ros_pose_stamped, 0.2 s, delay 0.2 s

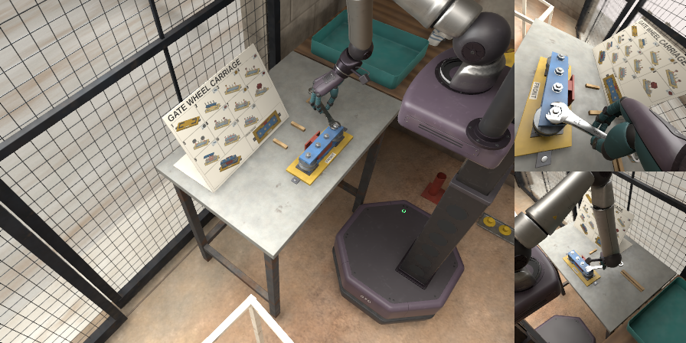R 435 30 881, -1 2 -100, 55 84 1, 13, tips 16 34 124, 24 61 126, 7 62 125, -10 44 56, -22 42 51. Base. Camera -75 898 1883, 42 -42 -81, -76 -65 -6
pose: {position: {x: 0.4350, y: 0.0296, z: 0.8813}, orientation: {x: -0.285, y: -0.958, z: -0.006, w: 0.009}}
gripper: {position: 0.0127}
thumb: {thumb_x: 0.0156, thumb_y: 0.0336, thumb_z: 0.1243}
index: {index_x: 0.0239, index_y: 0.0607, index_z: 0.1262}
middle: {middle_x: 0.0065, middle_y: 0.0618, middle_z: 0.1250}
ring: {ring_x: -0.0101, ring_y: 0.0436, ring_z: 0.0561}
little: {little_x: -0.0221, little_y: 0.0422, little_z: 0.0509}
base: {forward: 0.0000, left: 0.0000, turn_left: 0.000}

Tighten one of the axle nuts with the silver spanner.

pose: {position: {x: 0.4368, y: 0.0332, z: 0.8819}, orientation: {x: -0.257, y: -0.966, z: -0.005, w: 0.009}}
gripper: {position: 0.0006}
thumb: {thumb_x: 0.0194, thumb_y: 0.0503, thumb_z: 0.1190}
index: {index_x: 0.0217, index_y: 0.0481, index_z: 0.1218}
middle: {middle_x: 0.0058, middle_y: 0.0535, middle_z: 0.1218}
ring: {ring_x: -0.0102, ring_y: 0.0437, ring_z: 0.0560}
little: {little_x: -0.0218, little_y: 0.0423, little_z: 0.0509}
base: {forward: 0.0000, left: -0.0001, turn_left: 0.000}
